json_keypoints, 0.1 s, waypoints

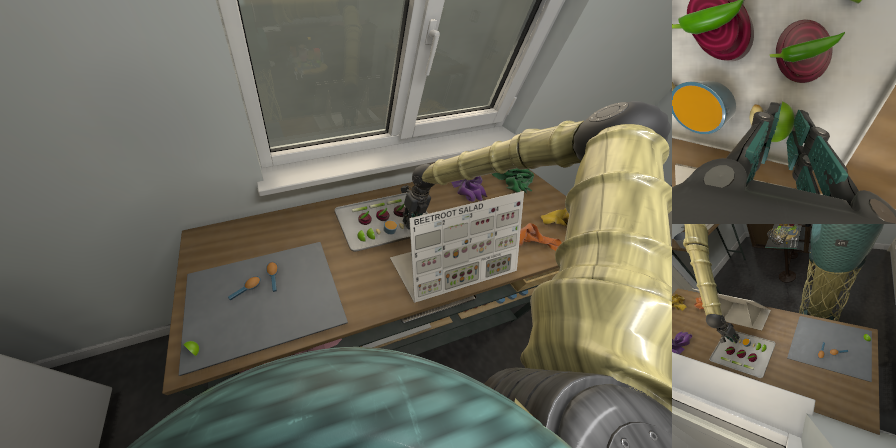R 745 -510 32, -1 0 -100, 3 -100 0, 21. Base. Head -15 48. Camera 126 -21 821, 65 -17 -74, -26 -97 0
{"arm": {"points": [745.6, -510.4, 152.3, 744.4, -489.9, 32.4, 745.4, -530.7, 32.3]}, "base": [0.0, 0.0, 0.000], "head": [-0.261, 0.838]}

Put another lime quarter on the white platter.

{"arm": {"points": [746.3, -510.1, 146.9, 745.1, -492.1, 27.0, 746.0, -527.6, 26.9]}, "base": [0.3, 0.0, 0.000], "head": [-0.253, 0.835]}
